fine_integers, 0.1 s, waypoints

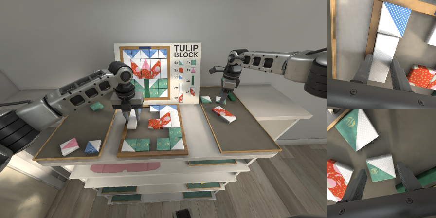R 560 -413 32, 0 -1 -100, 87 -49 0, 60. L 496 53 35, 0 0 -100, -14 -99 0, 36. Base. Head -11 42. Camera 122 -15 410, 73 -14 -67, -18 -98 0
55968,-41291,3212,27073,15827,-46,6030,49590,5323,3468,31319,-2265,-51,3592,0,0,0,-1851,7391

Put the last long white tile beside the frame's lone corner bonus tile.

55967,-41295,2972,27171,15765,89,6030,49797,5473,2875,31319,-2259,-25,2330,-1,-1,3,-1833,7392
